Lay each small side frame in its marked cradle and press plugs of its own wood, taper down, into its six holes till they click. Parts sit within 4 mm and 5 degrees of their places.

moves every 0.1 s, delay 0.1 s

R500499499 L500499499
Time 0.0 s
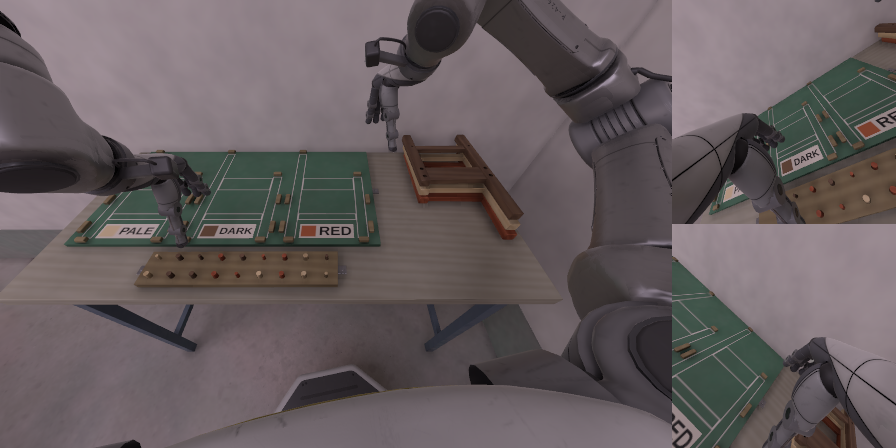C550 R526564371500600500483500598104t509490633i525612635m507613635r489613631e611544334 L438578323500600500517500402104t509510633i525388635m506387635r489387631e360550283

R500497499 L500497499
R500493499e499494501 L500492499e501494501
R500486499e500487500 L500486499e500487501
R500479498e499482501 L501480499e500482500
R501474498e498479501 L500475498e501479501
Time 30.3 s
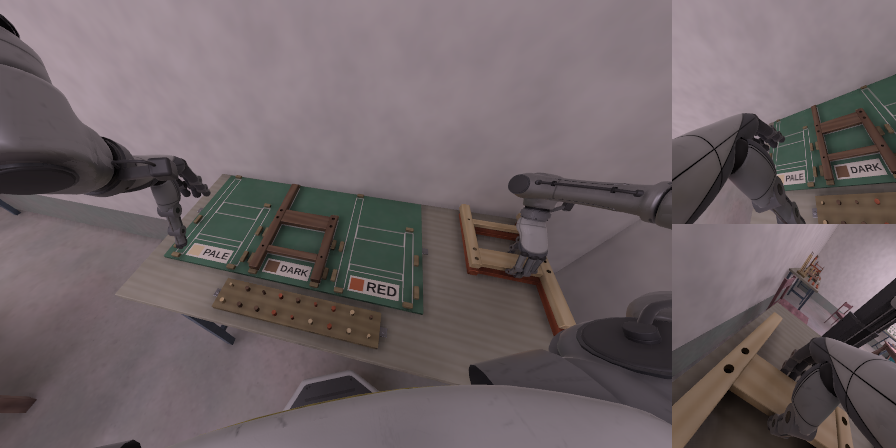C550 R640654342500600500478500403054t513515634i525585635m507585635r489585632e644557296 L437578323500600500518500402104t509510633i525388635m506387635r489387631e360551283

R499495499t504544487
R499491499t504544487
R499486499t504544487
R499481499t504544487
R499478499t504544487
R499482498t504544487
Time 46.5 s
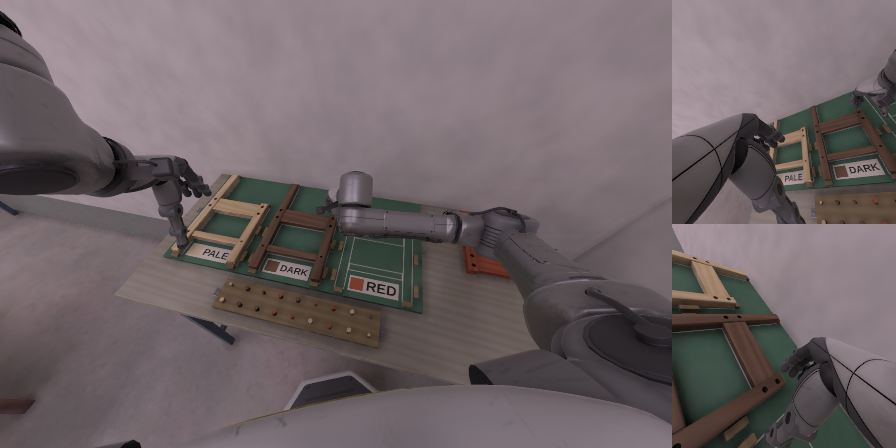C550 R505640374501600499466501594080t511503634i524599636m506599635r489599631e599600326 L438578323500600500517500402104t509510633i525388635m506387635r489387631e361551284

R554502480499471501500
R554501481499470500500
R555501481499470500500
R555501482499471500500
R555501482499471501500
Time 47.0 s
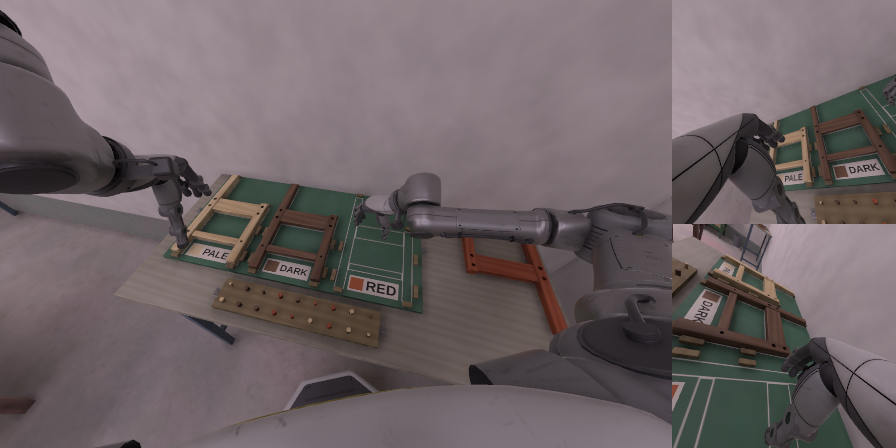C550 R535642363501600499419501559080t511503634i524599636m506599635r489599631e635574308 L438577323500600500517500402104t509510633i525388635m506387635r489387631e360550284

R556500484499471501500
R556500485499472500500
R555499486499472500500
R555499486499471500500
R555498486499470500500
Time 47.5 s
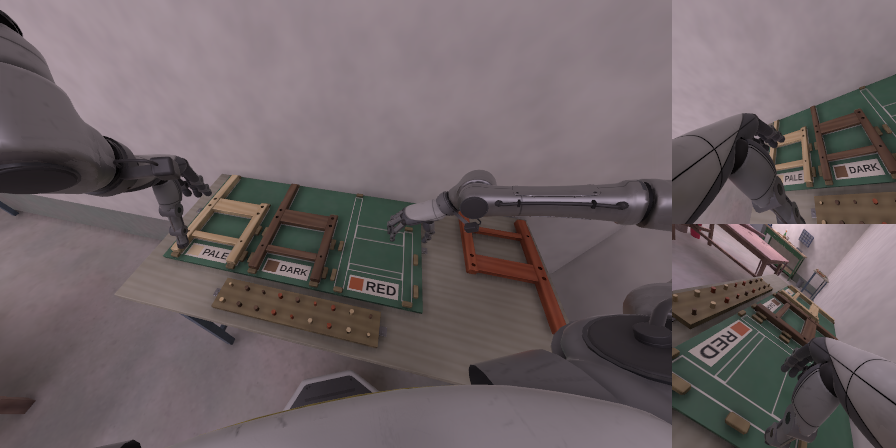C550 R561643356501600500401501517080t511503634i524599636m506599635r489599631e642553300 L438577323500600500518500402104t509510633i525388635m506387635r489387631e360551284

R555498486499470500500
R555498487499470500500
R555498488499471500500
R555498489498471500500
R555498490498470500500e498501504
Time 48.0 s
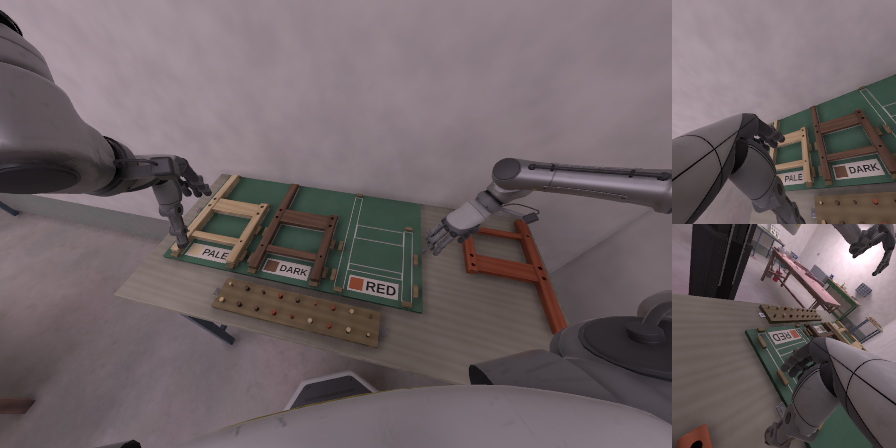C550 R590642349500600501407500464080t511503634i524599636m506599635r489599631e645549294 L438577323500600500517500402104t509510633i525388635m506387635r489387631e360551284

R556498490499470499500
R556497491500471499500
R556498490500471499500
R555499490499471499500
R552505490499472498500
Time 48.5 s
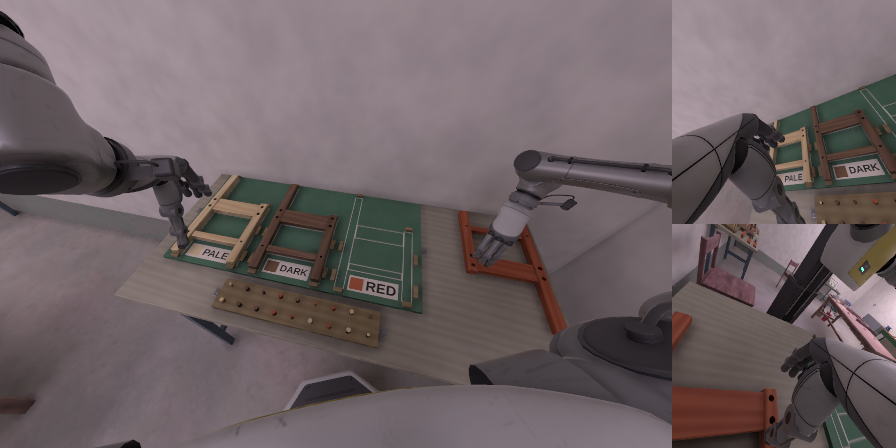C550 R622642344499600501442500419080t511503634i524599636m506599635r489599631e646550293 L438578323500600500517500402104t509510633i525388635m506387635r489387631e360551284

R546512491500474498500
R532518494500478499500
R518521496500483499500
R507517498500490499500
R502509499
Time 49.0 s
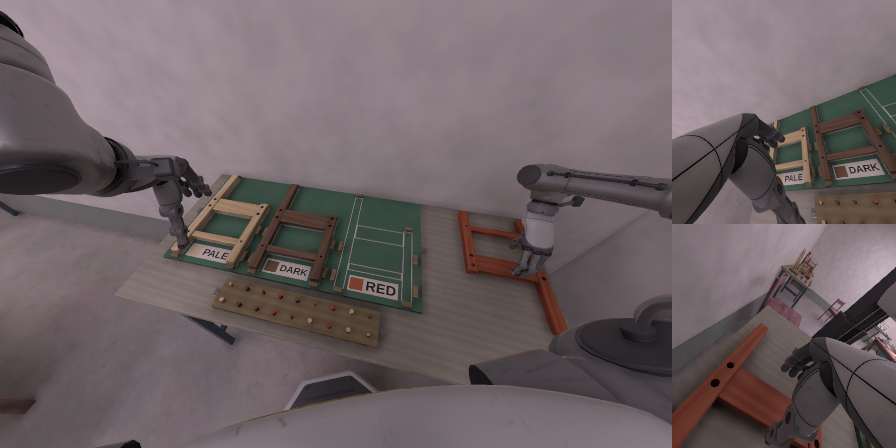C550 R639650341499600500477500403080t511503634i524599636m506599635r489599631e645555294 L438578323500600500517500402104t509510633i525388635m506387635r489387631e360551284

R499503499
hold
hold
hold
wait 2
R498499499 L497500499
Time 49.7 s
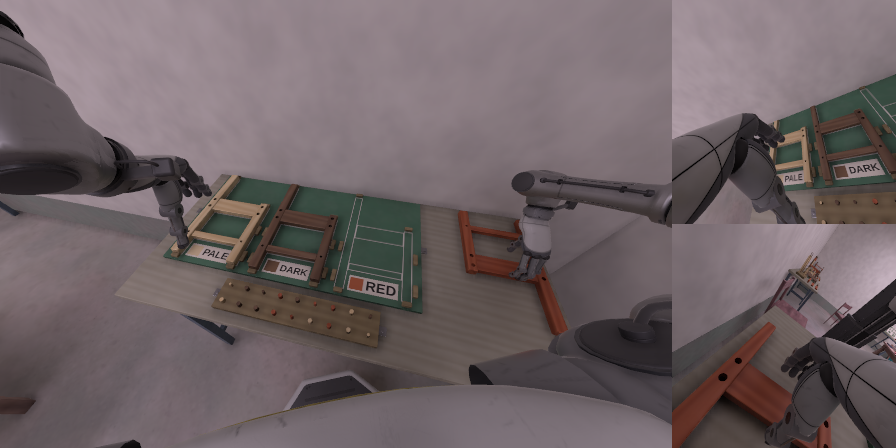C550 R639652341500600500478500402080t511503634i524599636m506599635r489599631e645556294 L438578323500600500518500402104t509510633i525388635m506387635r489387631e360551284

hold
hold
hold
R501511497500501500500i500501500m500499501r500499500
R502523496500502500500t501503500i500497500m500495501r500495500e496513507
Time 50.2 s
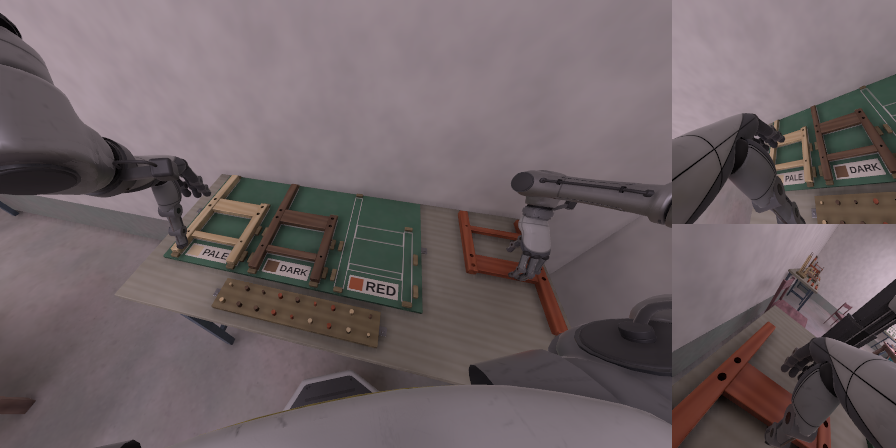C550 R639653341500600500478500403080t511503634i524599636m506599635r489599631e645557294 L438578323500600500518500402104t509510633i525388635m506387635r489387631e360551283

R501524496t501504500m500495500r500495500
R499516499i500497500m500495500r500495500
R499507499t501504500i500497500m500495500r500495500
Rt501504500i500497500m500495500r500495500
Rt501504500i500497500m500495500r500495500
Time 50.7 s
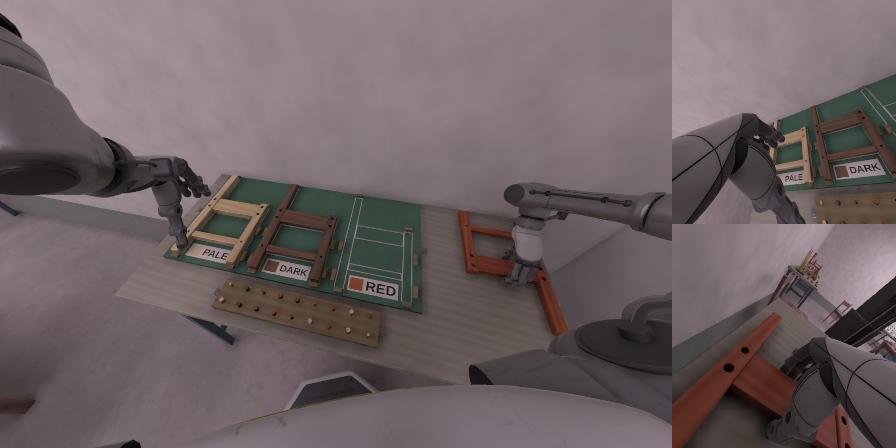C550 R640661340500600500476500403067t512509634i524594636m506590636r489590631e644561296 L437578323500600500518500402104t509510633i525388635m506387635r489387631e360551283

Rt501504500i500496500m500495500r500495500
Rt501504500m500495500r500495500
Rt501504500i500496500m500495500r500495500
Rt500499500i501496500m500500499r500501500
Ri501496500m500501500r500501500
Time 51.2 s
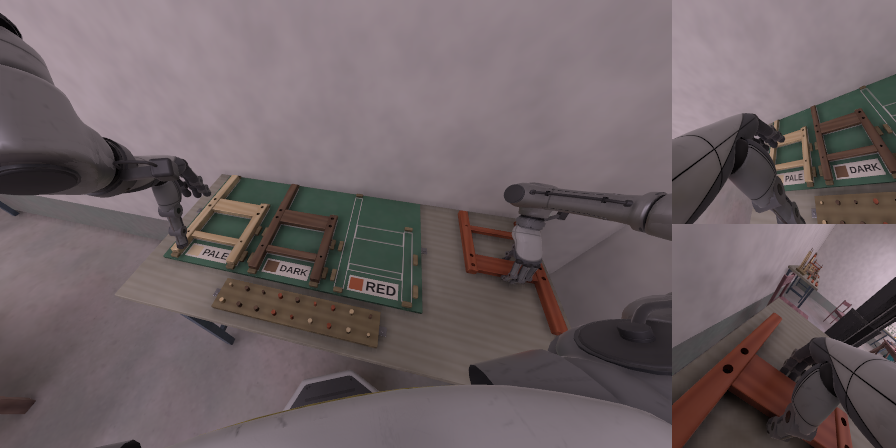C550 R640661340500600500476500403059t512512634i524589636m506586636r489585631e644561296 L437578323500600500518500402104t509510633i525388635m506387635r489387631e360551283

Ri500496500
Ri500495500
Rt500501500i500499500
Rt501517499i499492499m500495499r500498500
R500498499t503533494i498483497m500490498r500496500
R499496499t504544488i498476494m500487497r500494499
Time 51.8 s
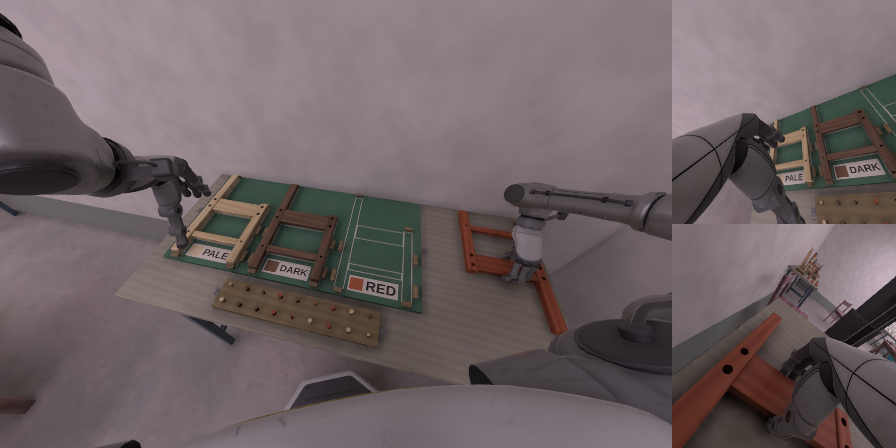C550 R640661340500600500476500403056t512513634i525585636m506585635r489586631e644561296 L437578323500600500518500402104t509510633i525388635m506387635r489387631e360551283

R499492498t504542488i498475494r500493499
R499486499t504543487i498473493m500485496
R499478499t504543487
R499472499t504543487
R500469498t504544487
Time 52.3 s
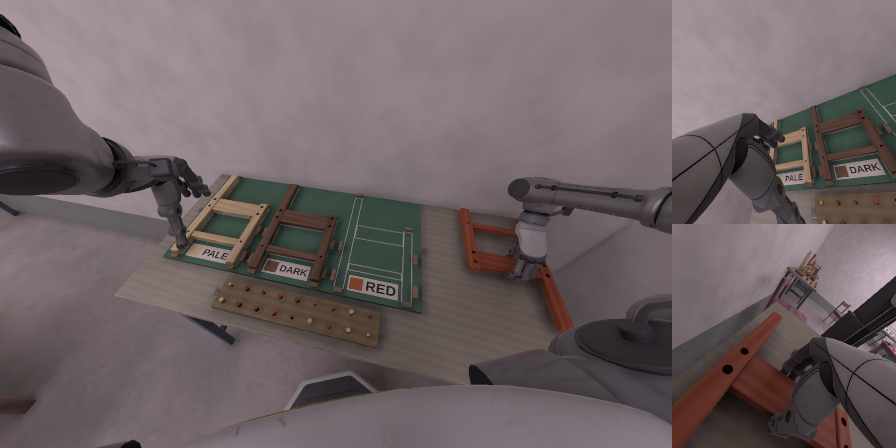C550 R639655340500600500476499403054t513514634i525584635m507584635r489585631e644558295 L437578323500600500518500402104t509510633i525388635m506387635r489387631e359551283

R500471499t504544487i498474494
R499481499t504544487
Rt504544487
R499498499t504544487
Rt504544487m499486497
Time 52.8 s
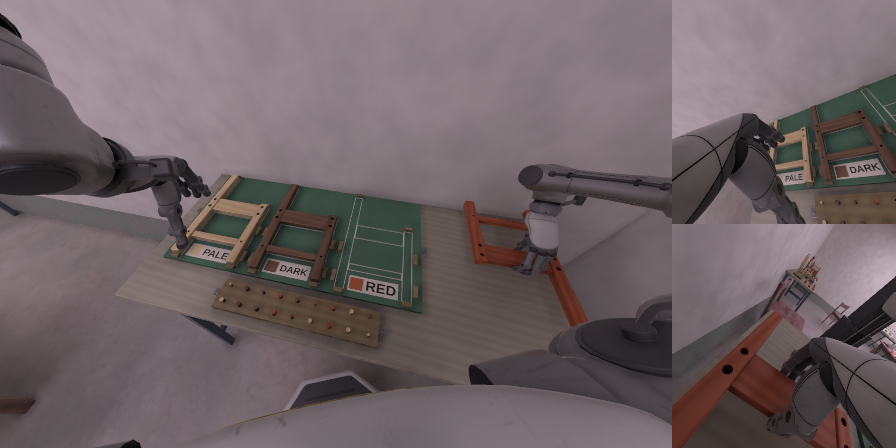C550 R640647340500600499476499403054t513514634i525584635m507584635r489585631e646552292 L437578323500600500518500402104t509510633i525388635m506387635r489387631e360551283

R499497499501501499500t504544487
R495497498501503499500t503544487
R490496498501507500500t503544487
R482496498501512500500t503544487i499474494
R477496498501516500500t503544487
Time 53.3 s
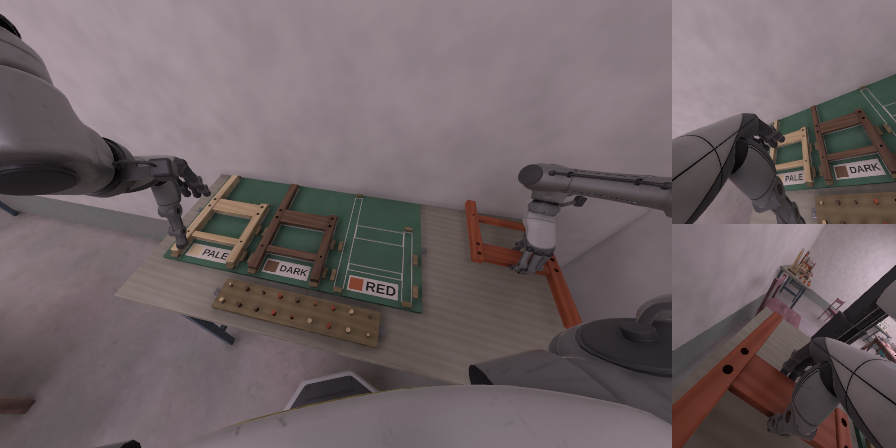C550 R637646340500600500469500405054t513514634i524584635m506584635r489584631e646552292 L437578323500600500518500402104t509510633i525388635m506387635r489387631e359551283

R471496498501520500500t503544487
R468496498501522500500t503544487
R466495499501523499500t503544487
R466495499501524500500t503544487
R466495500501524500500t503544487
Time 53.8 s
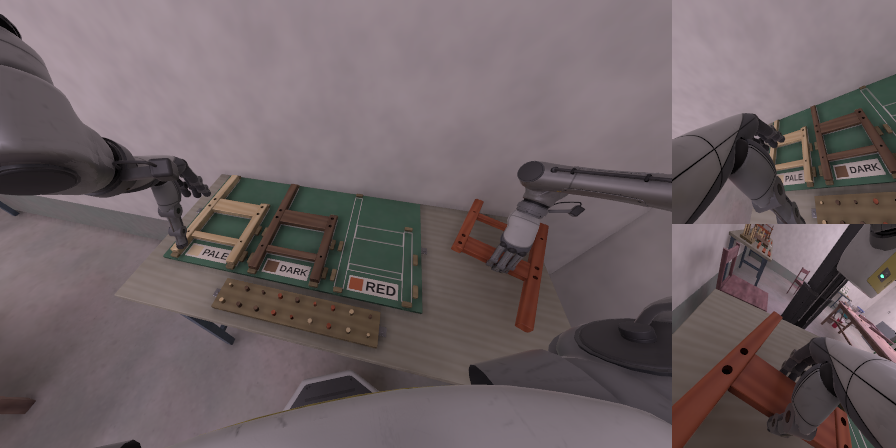C550 R620646340501600500434501425054t513514634i526584635m506584635r489584631e647549290 L437578323500600500518500402104t509510633i525388635m506387635r489387631e360551283

R466496501501524500500t503544487e500492500
R467496502501524500500t503544487e500493500
R467495503501524500500t503544487
R467496503501524500500t503544487
R467495504501524500500t503544487
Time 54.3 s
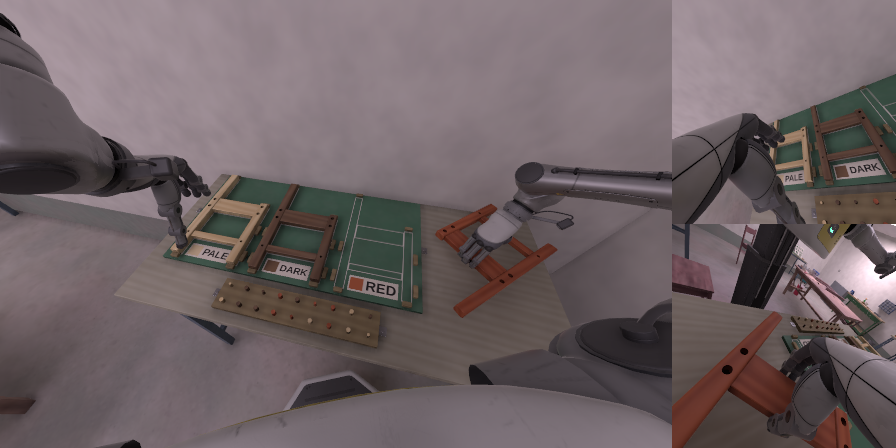C550 R603645341501600499408501460054t513514634i526584635m506584635r489584631e647545288 L437578323500600500518500402104t509510633i525388635m506387635r489387631e360551283

R468495505501524500500t503544487
R468496506501524500500t503544487
R468497507501523500500t503544487
R468496508501523500500t503544487
R469496509501524499500t503544487
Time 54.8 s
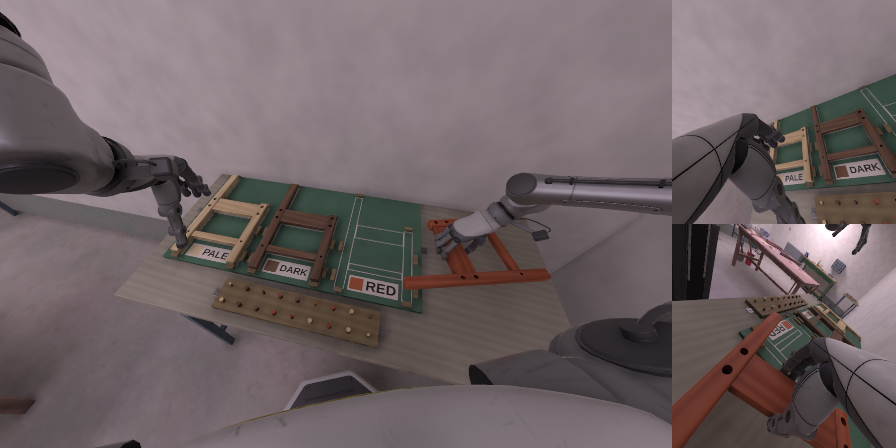C550 R589644345501600498400501497054t513514634i526584635m506584635r489584631e648544287 L437578323500600500518500402104t509510633i525388635m506387635r489387631e360551283

R470497509501524499500t503544487
R470497509501524499500t502544487
R471496510501524500500t502544487
R471496511502523500500t502544487
R471497511501523500500t502544487
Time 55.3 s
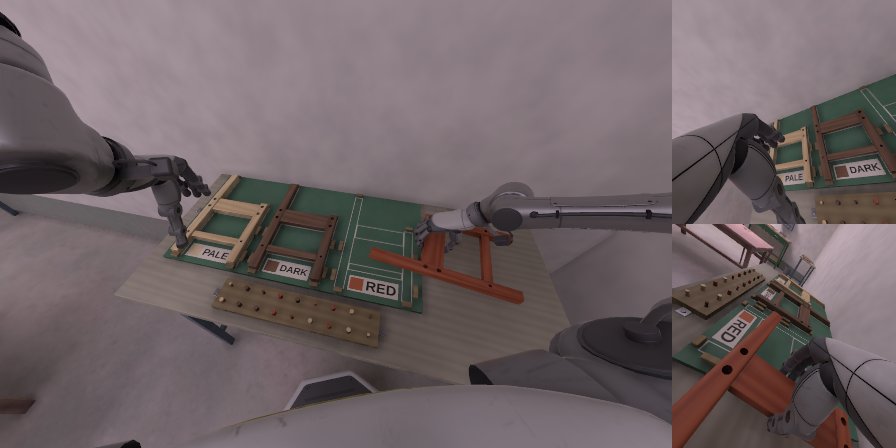C550 R574644350501600497408502540054t513514634i526584635m506584635r489584631e647546288 L438578323500600500518500402104t509510633i525388635m506387635r489387631e360551283

R471497512501523500500t502544487
R473497513501524499500t502544487
R474497514502524499500t502544487
R475498515502524500500t502544487
R476498516501524500500t502544487e486538517
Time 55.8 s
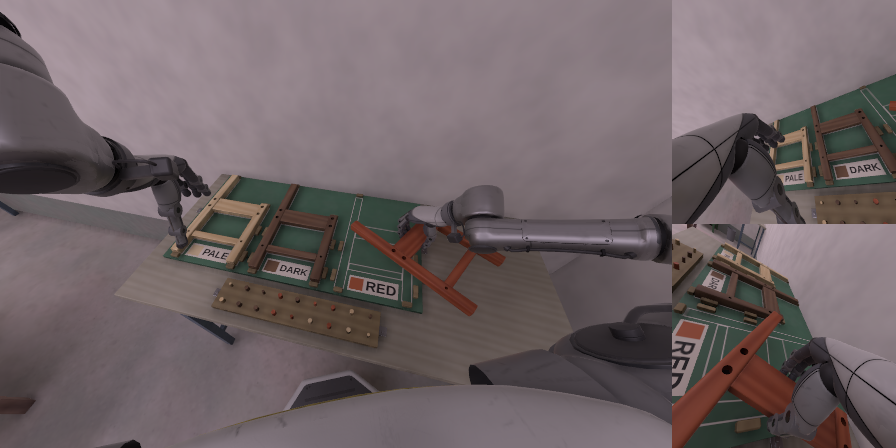C550 R560643358501600497433502574054t513514634i526584635m506584635r489584631e646562291 L438578323500600500518500402104t509510633i525388635m506387635r489387631e360551283

R477498516501524499500t502544487
R477497516501524499500t502545487
R478498516500524499500t502544487 L499500498
R479498516500524499500t502544486
R479499516500524499500t502545486
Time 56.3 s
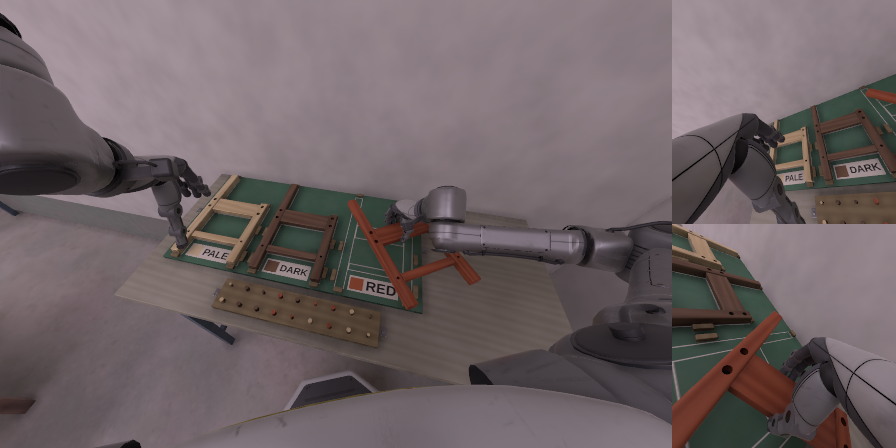C550 R549644366500600497470502595054t513514634i526584635m506584635r489584631e637581300 L437578323500600500518500402104t509510633i525388635m506387635r489387631e360551283

R480499515500523499500t502544487m500487497
R480499515500523499500t502544487
R482501513500523499500t502544487e463523525
R484505512500521499500t502544487i497475494e465519522
R487511508500515499500t502544487
